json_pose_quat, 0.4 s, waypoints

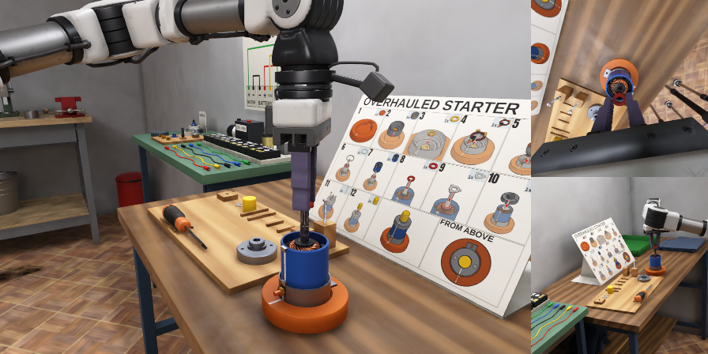R 607 -321 157, 0 0 -100, -93 -37 0, 23. Camera 241 -568 298, 74 63 -25, 64 -77 -2
{"arm": {"position": [0.607, -0.321, 0.157], "rotation": [0.001, 0.827, -0.562, 0.001], "gripper": 0.023}}

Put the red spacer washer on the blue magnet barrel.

{"arm": {"position": [0.607, -0.321, 0.152], "gripper": 0.019}}
